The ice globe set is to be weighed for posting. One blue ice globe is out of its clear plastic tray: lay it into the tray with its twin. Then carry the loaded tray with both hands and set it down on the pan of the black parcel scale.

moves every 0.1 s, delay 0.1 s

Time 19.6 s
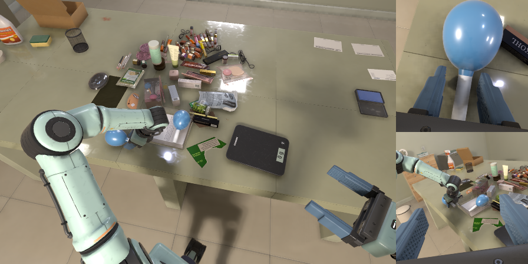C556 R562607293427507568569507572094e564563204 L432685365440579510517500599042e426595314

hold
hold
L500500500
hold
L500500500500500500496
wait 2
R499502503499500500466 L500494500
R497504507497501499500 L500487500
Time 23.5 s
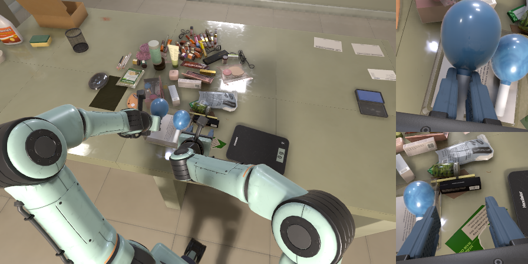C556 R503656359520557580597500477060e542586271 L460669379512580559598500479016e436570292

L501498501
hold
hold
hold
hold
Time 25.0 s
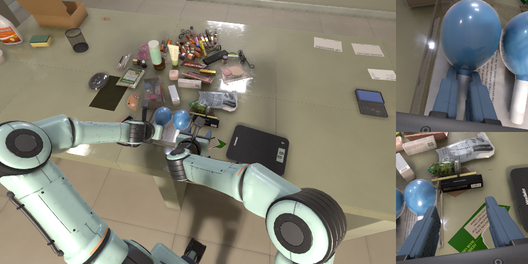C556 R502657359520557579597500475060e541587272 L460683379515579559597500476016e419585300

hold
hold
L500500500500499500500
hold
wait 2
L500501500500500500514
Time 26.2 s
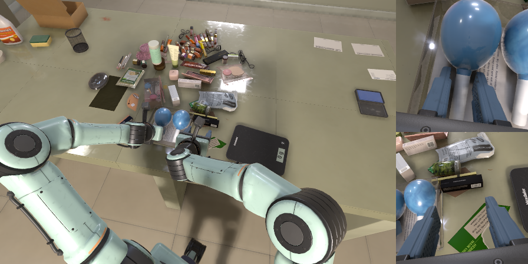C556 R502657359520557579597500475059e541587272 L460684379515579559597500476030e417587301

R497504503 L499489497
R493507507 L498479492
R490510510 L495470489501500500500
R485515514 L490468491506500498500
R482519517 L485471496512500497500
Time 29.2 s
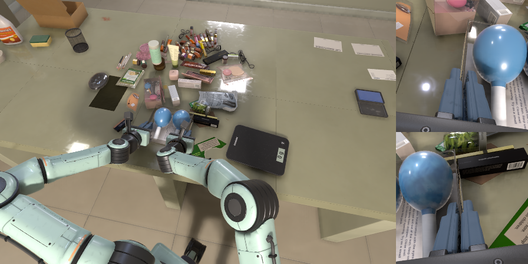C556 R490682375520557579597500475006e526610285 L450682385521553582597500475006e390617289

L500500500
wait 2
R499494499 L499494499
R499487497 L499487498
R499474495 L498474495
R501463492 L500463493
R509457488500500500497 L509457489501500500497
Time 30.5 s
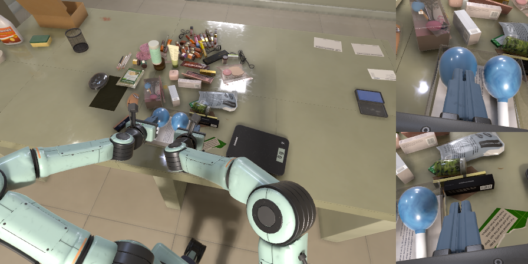C556 R502665368522557579596500473002e536596279 L461665379523553582596500473002e397600287

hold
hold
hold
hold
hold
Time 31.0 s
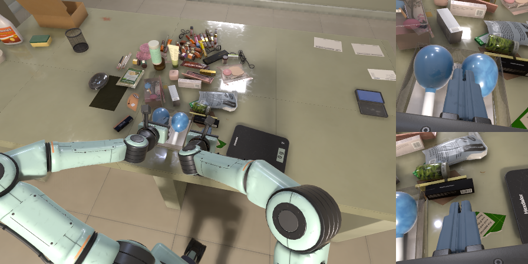C556 R510665366522557579596500473002e543593276 L470665377523553582596500473002e400600293

R493501501500499500526 L493501500500499500526
R484501502500498500500 L484502501500498500500
R471503504 L471503502
R461505504500498500500 L462505504500498500500
R456507505 L456507505
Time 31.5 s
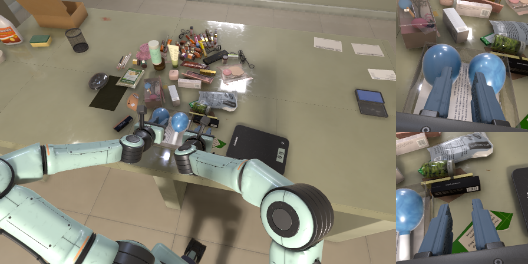C556 R505666367521557579597500474028e541594276 L464665377522553582597500474028e398600291

R456509505500499500496 L456509505500499500496
R463512505 L462512505
R472515505500500500496 L472515506500500500494
R483520506 L482520506
R490524506 L490524506
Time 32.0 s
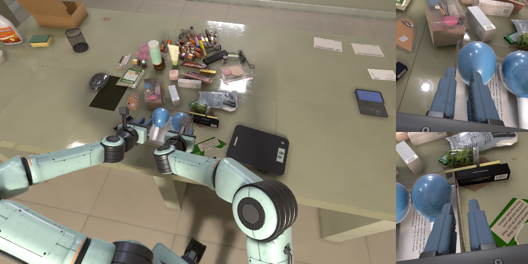C556 R490670369521557579597500475020e530600281 L450670379521553582597500475019e393603282

R496527507 L496527506
R499528507 L500528506
R501526506 L501525506
R502520505 L501520505
R501513502
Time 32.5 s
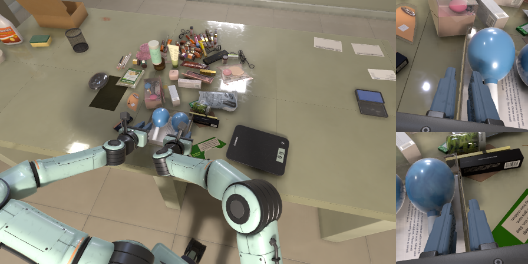C556 R489680371521557579597500475020e526607284 L448679382521553582597500475019e390614285

L501506501
R500503500
R500501500500500500494 L500501500500500500494
hold
R500500500500500500494 L500500500500500500495
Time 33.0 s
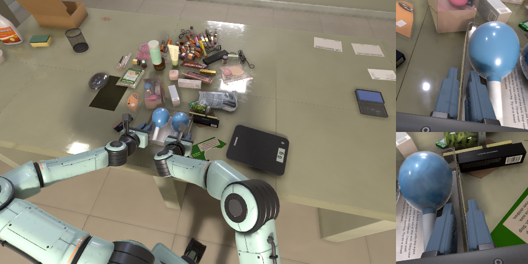C556 R489682372521557579597500475014e526609285 L449682382521553582597500475013e389617287

R500499500500500500495
R500499500500500500496 L500500500500500500497
R500500500500500500497
hold
hold
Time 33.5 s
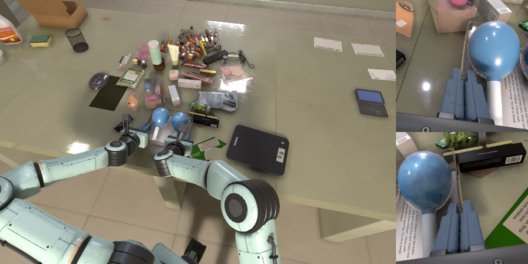C556 R489682372521557579597500475006e526609285 L449682382521553582597500475006e389617287

L500500500500500500497
hold
L500500500500500500504
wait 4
R500497500 L500497499
R500493499 L500494499
R500487498 L500488498
R499483498 L500483498
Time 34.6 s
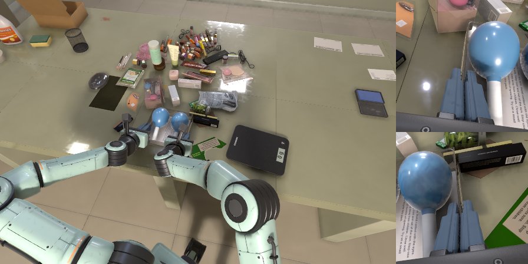C556 R489682371521558579597500475006e526609284 L449681382521553582597500475006e389616286

R499483498 L499483497
R499485498 L499486498
L500491498
R500494499
hold
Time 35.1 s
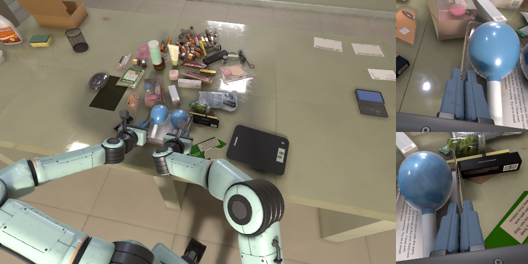C556 R489677371521558579597499475006e527606283 L448676381521553582597500475006e391611285

hold
hold
R500494499 L500494499
R500487497 L500488497
R501476494 L501476494501500500500
R506468491501501501500 L506468491
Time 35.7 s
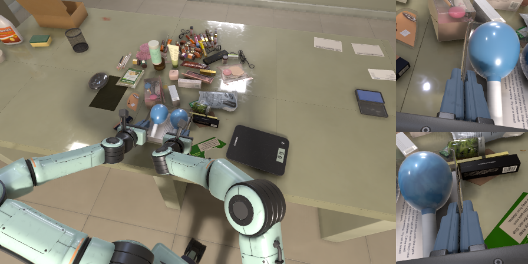C556 R489675370521558579597499475006e527604282 L448674381521553582597500475006e391609284

R522469488 L522469489501501501500
R541476486501502501500 L541477487
R557487484 L558488487501502500500e520487527
R566494484500503500500 L567495487501503500500e522494538
R569499484500503500500 L570499487e526498546
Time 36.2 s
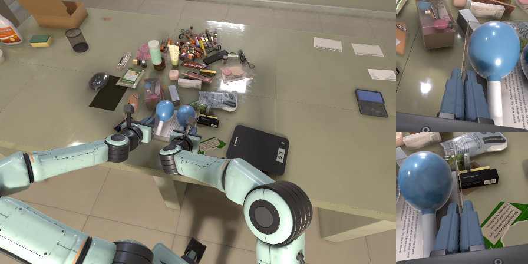C556 R498665366521557579597500474006e536595278 L458665377522553582597500474006e396599284

R571501483500504500500 L571500487501503500500e530502550
R571502483 L572501487501503500500e535505552
R572502483500504501500 L573501487501503500500e541506553
R572502484 L573501487501503499500e546508552
R572501484500504500500 L573501487501503499500e550511550
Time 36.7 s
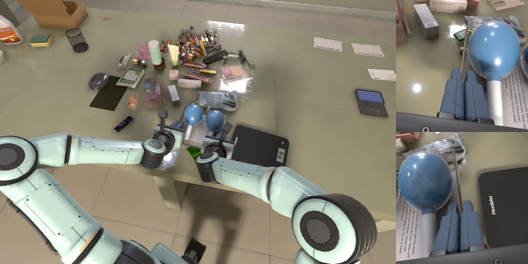C556 R525666360524557578596500471006e553588270 L486665372525553581595500470006e408599303

R572502484 L573501487501503499500e553515548
R571502483500504500500 L572501487501503500500e555518545
R569503484 L570502487501503500500e557520541
R565505485500503501500 L566504488e556522536
R558508487 L559508489500502500500e553524530
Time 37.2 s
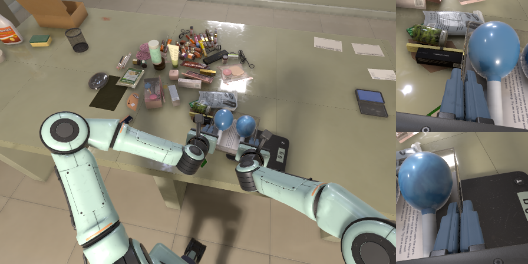C556 R553666354527557577594500467006e567584260 L514666368528553580594500467006e429604322

R551510488500502500500 L551510490
R539510491500502500500 L539510492
R528508493 L528508494
R516505496 L516505496
hold
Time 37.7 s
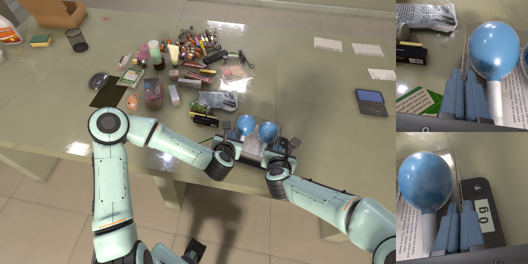C556 R571670350528558577594500466006e575584254 L532669365529553579594500466006e446612331

hold
R501500500
hold
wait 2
R500504500 L500504500
R500508500 L500509500
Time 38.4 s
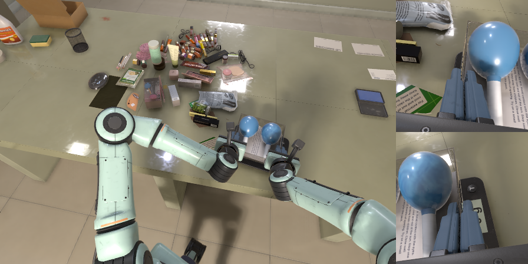C556 R573671349528558577594500465006e576585254 L534670364529553579594500465006e448613332

R500514500 L500514500
R500516501 L500516500
R500516500 L500516500
R500513500 L500513499
R500508500 L500508499
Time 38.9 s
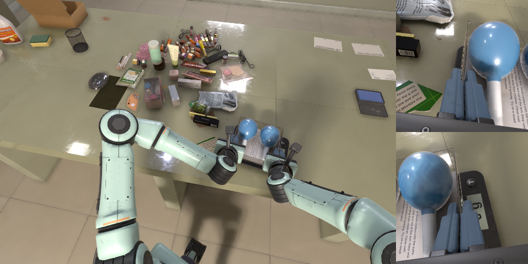C556 R573676349528558577594500465006e577588256 L534675364529553579594500465006e449617333

hold
hold
hold
hold
R500500500500500500514 L500500500500500500514
hold
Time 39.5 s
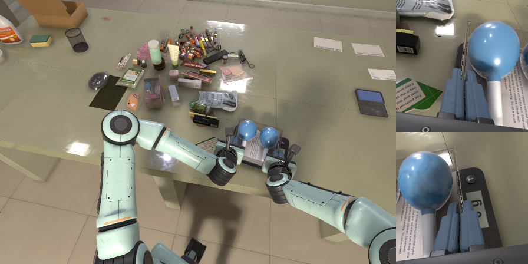C556 R573678349528558577594500465006e578590257 L534677364529553579594500465006e450618334

hold
L500500500
R500498499 L500498500
R500492498 L499495499
R498480496 L499487497
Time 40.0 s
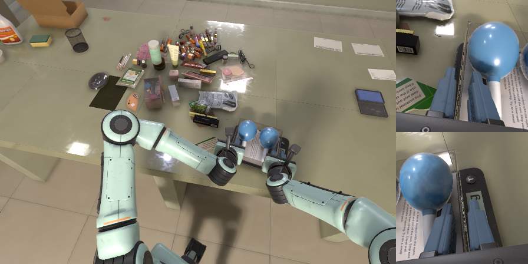C556 R573677350528558577594500465020e578589257 L534677364529553579594500465020e450618334

R497466492 L498478495
R494456486500500500530 L497468491500500500530
R492451479 L495459486
R491457476 L493457481e490468486
R492466479 L491461478
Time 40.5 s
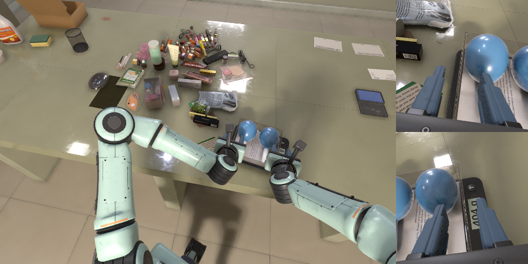C556 R572665346528558577594500465050e575581249 L534668362529553579594500465050e448611331

R494479485 L492470480
R497489492 L493479484
L496487490
hold
hold
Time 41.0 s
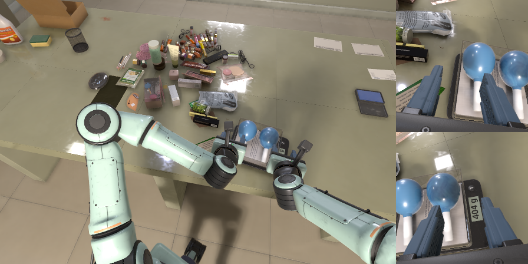C556 R570656340528558577594500465050e572574241 L531657355529553579594500465050e445602327

hold
R500500500
hold
hold
hold
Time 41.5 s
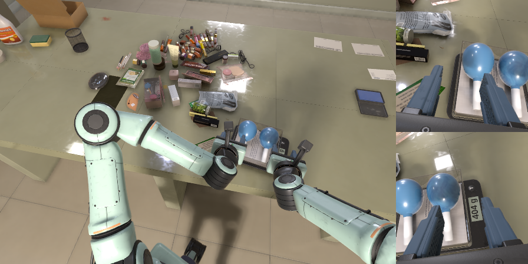C556 R570656340528558577594500465050e572574241 L531656354529553579594500465050e445601326

hold
hold
hold
hold
hold
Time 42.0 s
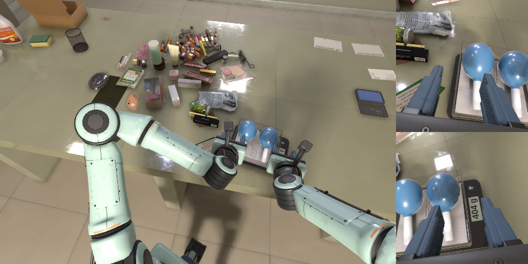C556 R570656340528558577594500465050e572574241 L531656354529553579594500465050e445601326

done
